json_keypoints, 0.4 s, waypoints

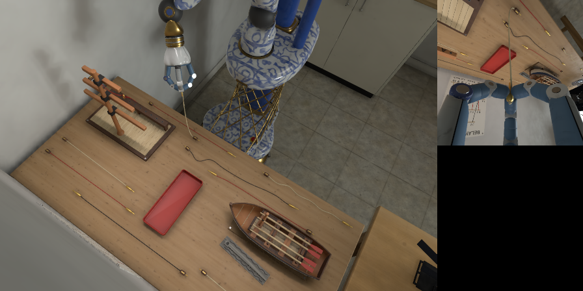R 536 -46 301, 40 41 -82, -24 91 34, 3, tips 0 -10 133, 8 5 133, -7 5 133. Base. Camera 1043 387 1152, -42 -22 -88, -55 83 6
{"arm": {"points": [488.8, -94.4, 399.8, 539.0, -56.0, 297.2, 533.6, -35.1, 304.9], "thumb": [0.0, -9.8, 133.1], "index": [8.5, 5.3, 133.5], "middle": [-6.9, 5.0, 133.2]}, "base": [0.0, 0.0, 0.000]}

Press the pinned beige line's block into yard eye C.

{"arm": {"points": [487.6, -118.0, 393.0, 539.3, -84.2, 288.8, 531.9, -54.9, 299.6], "thumb": [0.0, 8.2, 119.1], "index": [-14.5, -8.6, 110.5], "middle": [15.2, -8.9, 110.2]}}
